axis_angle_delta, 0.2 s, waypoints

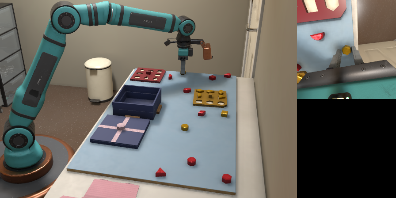R 716 499 33, 0 0 -100, -23 97 0, 33. Base. Camera 1129 -1039 695, -32 83 -46, 93 36 -1

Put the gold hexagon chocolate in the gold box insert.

position: 0.0 0.0 0.0; rotation: 0.28 -0.96 0.00 0.4; gripper: 3.0
base: 0.0 0.0 0.0
